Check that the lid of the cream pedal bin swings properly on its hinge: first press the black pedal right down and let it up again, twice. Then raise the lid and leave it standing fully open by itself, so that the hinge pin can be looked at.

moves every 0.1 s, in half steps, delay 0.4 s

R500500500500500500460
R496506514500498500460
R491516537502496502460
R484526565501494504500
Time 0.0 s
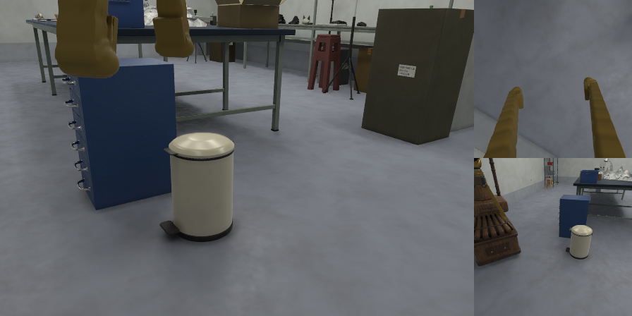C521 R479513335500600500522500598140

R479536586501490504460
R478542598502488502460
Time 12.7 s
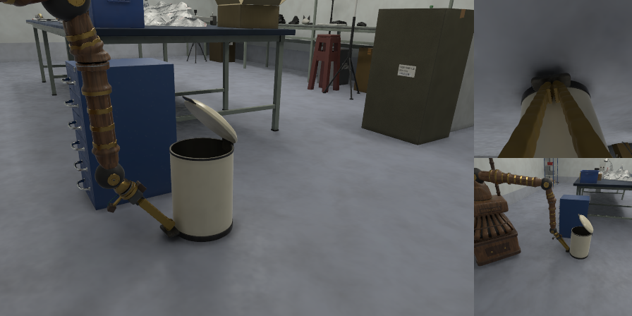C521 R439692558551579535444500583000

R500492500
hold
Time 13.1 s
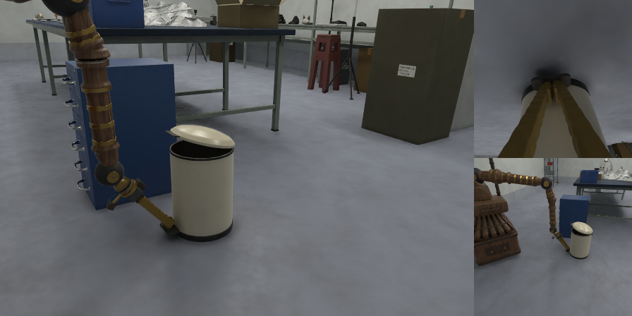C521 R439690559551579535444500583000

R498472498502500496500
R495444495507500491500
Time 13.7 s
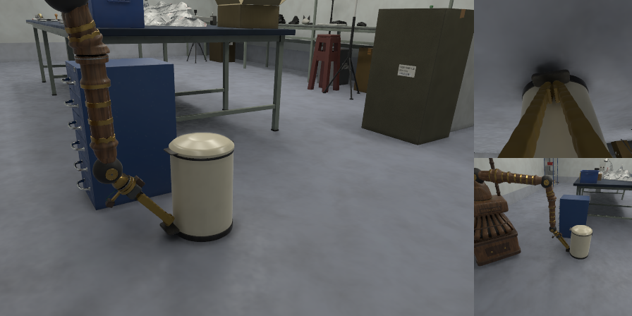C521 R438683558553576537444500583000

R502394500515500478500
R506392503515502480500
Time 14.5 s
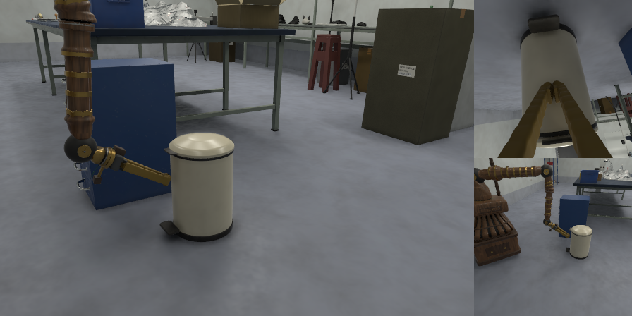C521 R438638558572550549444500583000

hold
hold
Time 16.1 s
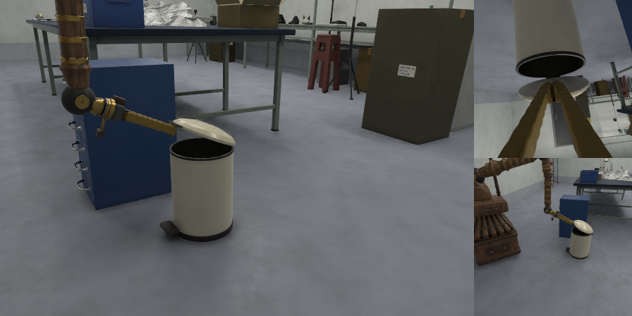C521 R447591564575542551444500583000

R567426545
R571436547
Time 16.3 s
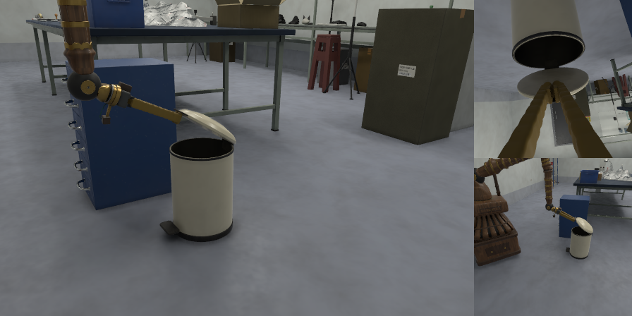C521 R452582568575543551444500583000

R574444550
R574452552
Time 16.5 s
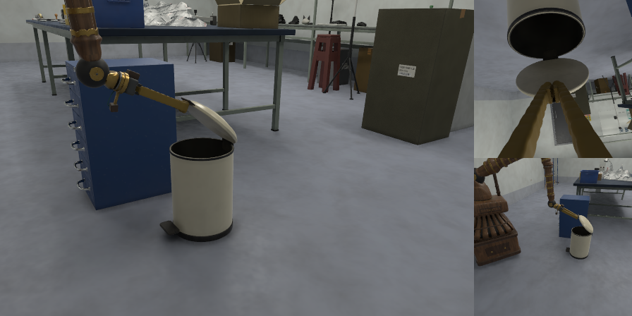C521 R459573572575543551444500583000

R574462552
R572472549
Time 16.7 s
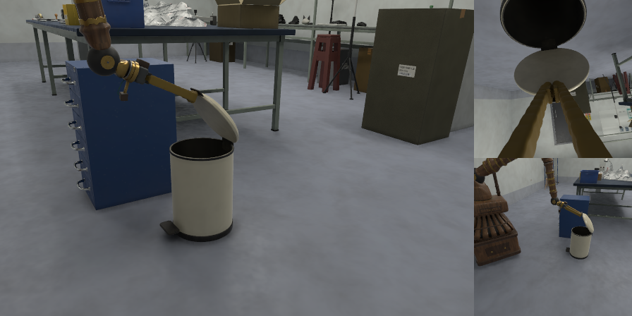C521 R467566577575543551444500583000

R567480545
R560486540
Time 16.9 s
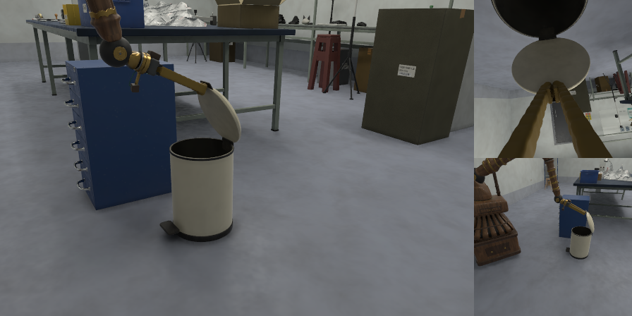C521 R475561583575543551444500583000

R548494532
R539498527
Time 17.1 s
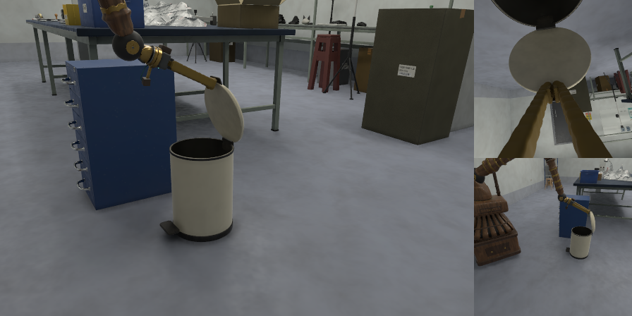C521 R483558588575543551444500583000

R528498520
R519498512
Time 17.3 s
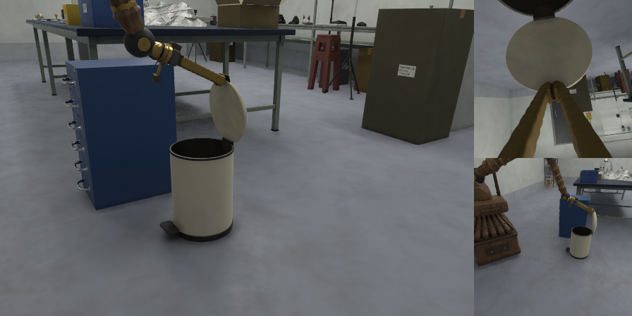C521 R490556593575543551444500583000

R509500505
hold
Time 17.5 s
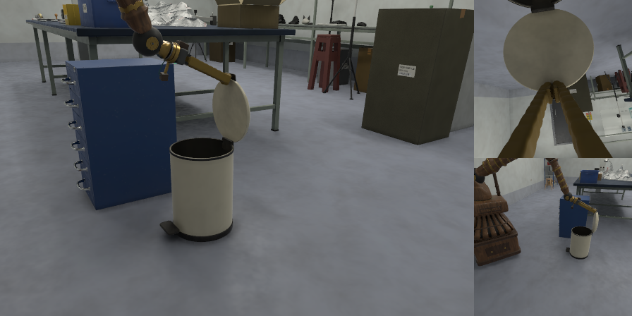C521 R494556596575543551444500583000

hold
R483500488500500500540
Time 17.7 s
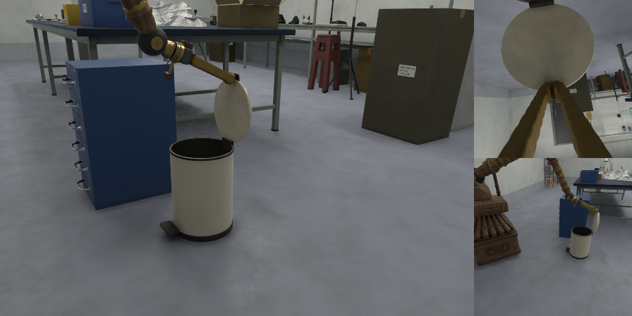C521 R496556598575543551444500583000

R465498475500500500540
R448490465500500500540
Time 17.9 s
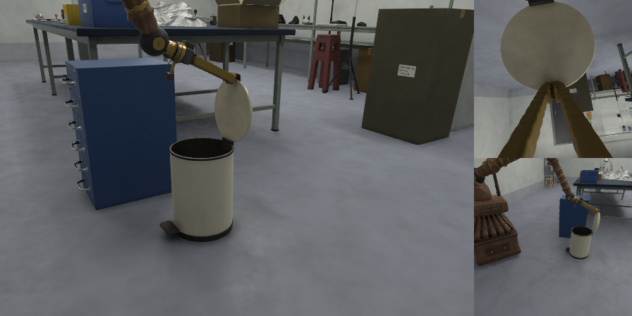C521 R497556598575542551444500583000

R437486458500500500540
R433480453500500500540
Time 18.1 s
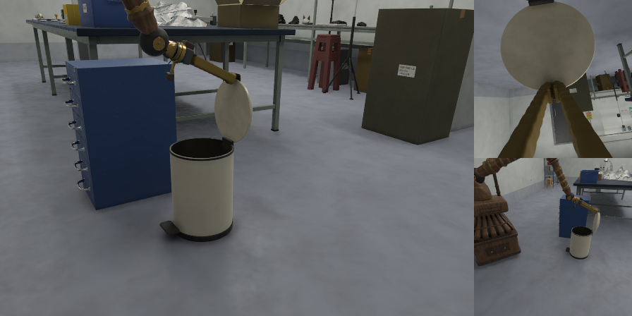C521 R495556597575543551444500583000

R431476453500500500540
R433470455500500500540
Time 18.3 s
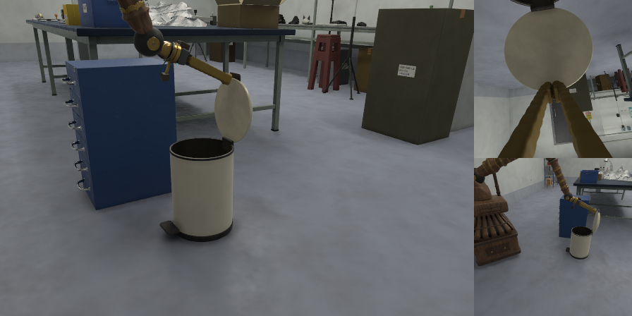C521 R490555593575542551443500582002

R435466458500502500540
R437462458500502502540
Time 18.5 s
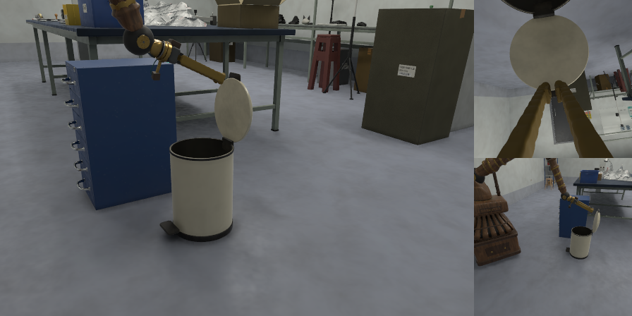C521 R483553588575542551443500582018

R438460460500500502540
R448464463498500500540
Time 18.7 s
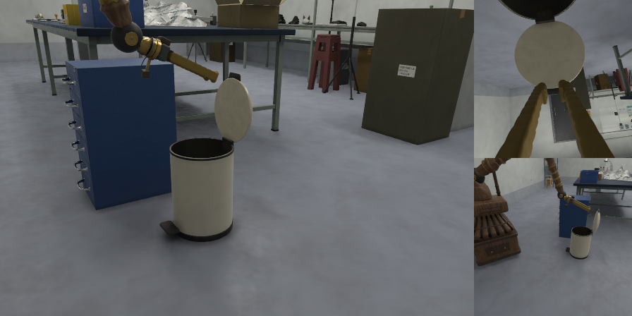C521 R475550583575542552443500582036

R459468473500500500540
R470474480500500500540
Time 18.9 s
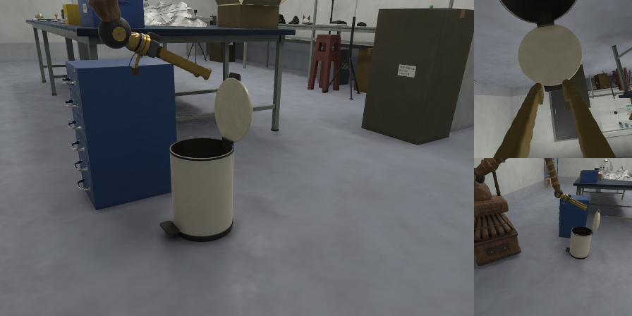C521 R468546578575542551444500583054

R479482487500500500540
R491490495500500500540
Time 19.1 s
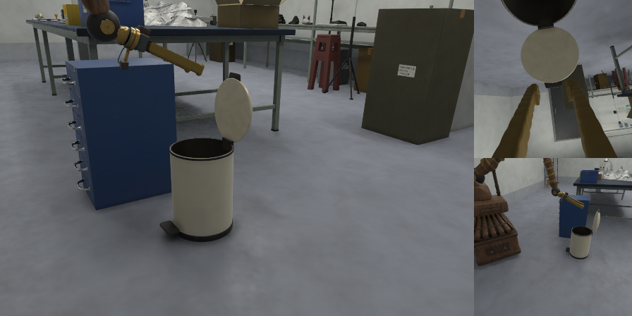C521 R462542574575542551444500583072

R496496498500500500540
R500500500500500500532
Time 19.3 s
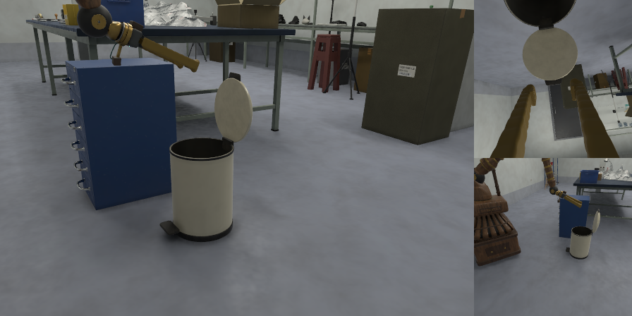C521 R459539572575542551443500582090

hold
hold
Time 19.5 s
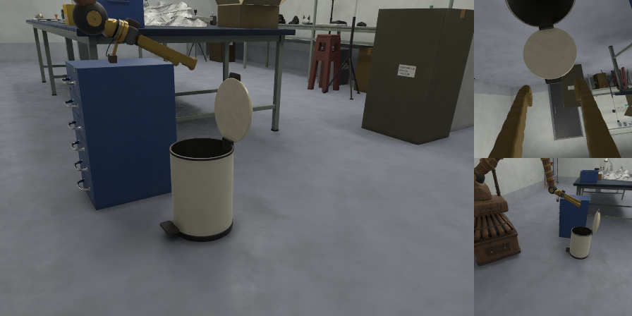C521 R457538571575542551443500582108

hold
hold
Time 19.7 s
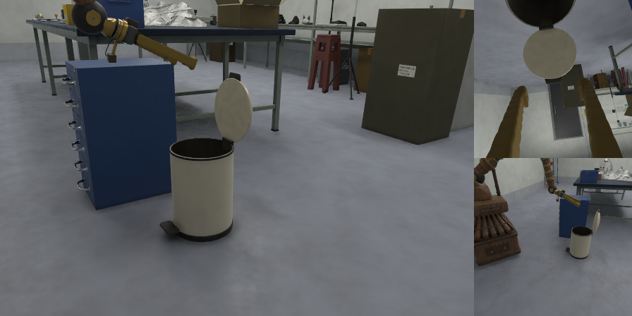C521 R457538571575542551443500582126

hold
hold
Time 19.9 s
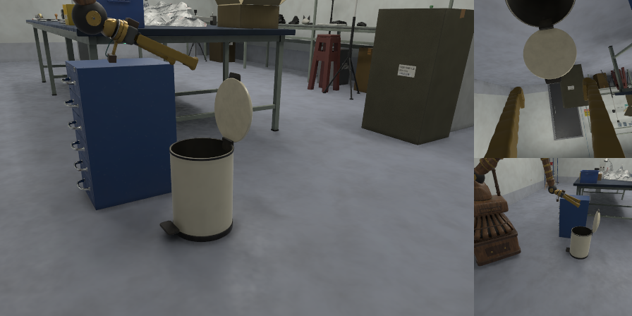C521 R457538571575542551443500582140

hold
hold
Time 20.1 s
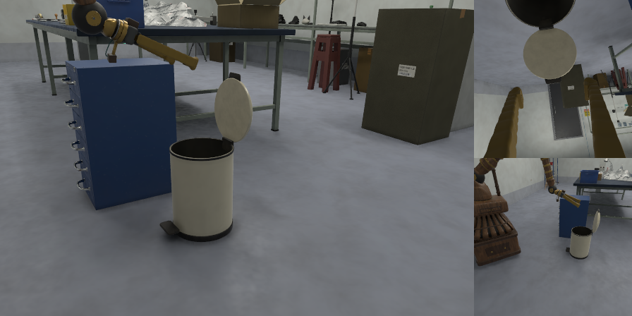C521 R457538571575542551443500582140

hold
hold
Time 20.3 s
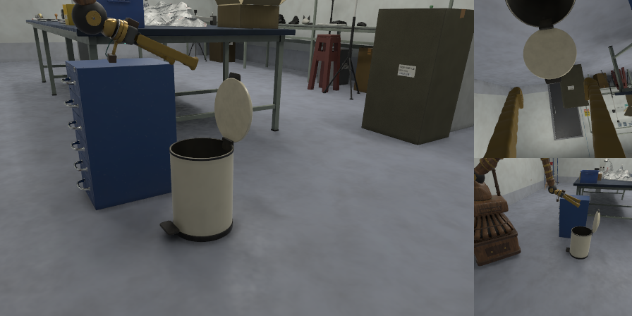C521 R457538571575542551443500582140

hold
hold
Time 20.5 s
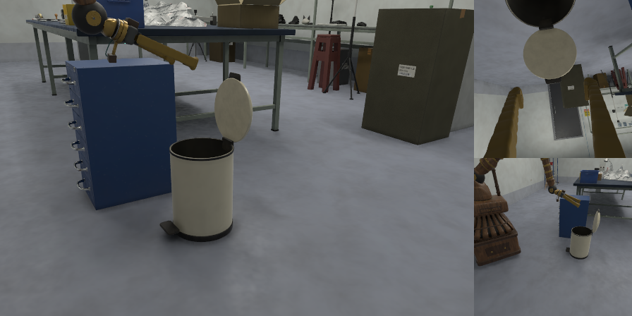C521 R457538571575542551443500582140

hold
hold
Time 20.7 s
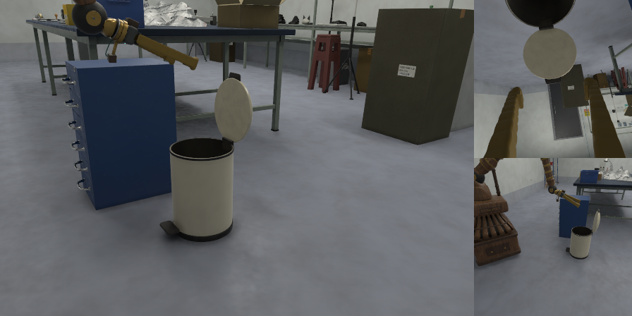C521 R457538571575542551443500582140

done
